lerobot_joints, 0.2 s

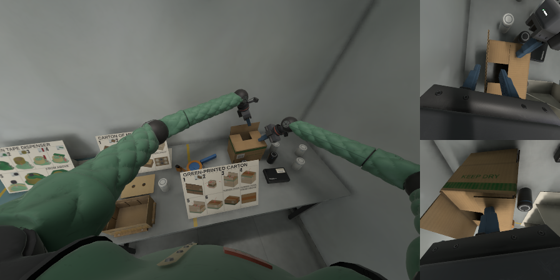R joints 54 53 -73 91 94 -53 -87, 813 -281 974, 15 55 -82, -89 -28 -35, 0. L joints 64 9 -71 71 69 -72 -25, 893 -191 1059, 8 -40 -91, -99 -17 -2, 43. Torso joints 916. Base. Camera 146 2 1674, 67 6 -74, 9 -100 0
{"right_j1.pos": 54.0, "right_j2.pos": 53.3, "right_j3.pos": -72.6, "right_j4.pos": 91.2, "right_j5.pos": 94.3, "right_j6.pos": -52.6, "right_j7.pos": -87.2, "right_grip.pos": 0, "left_j1.pos": 63.7, "left_j2.pos": 9.0, "left_j3.pos": -70.5, "left_j4.pos": 71.0, "left_j5.pos": 69.4, "left_j6.pos": -71.9, "left_j7.pos": -25.3, "left_grip.pos": 39, "t1.pos": 916.5, "forward.pos": 0.0, "left.pos": 0.0, "turn_left.pos": 0.0}

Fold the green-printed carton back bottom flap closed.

{"right_j1.pos": 53.9, "right_j2.pos": 53.2, "right_j3.pos": -72.7, "right_j4.pos": 91.1, "right_j5.pos": 94.2, "right_j6.pos": -52.6, "right_j7.pos": -87.2, "right_grip.pos": 0, "left_j1.pos": 62.5, "left_j2.pos": 9.1, "left_j3.pos": -70.2, "left_j4.pos": 71.3, "left_j5.pos": 66.4, "left_j6.pos": -70.0, "left_j7.pos": -18.1, "left_grip.pos": 39, "t1.pos": 916.1, "forward.pos": 0.0, "left.pos": 0.0, "turn_left.pos": 0.0}
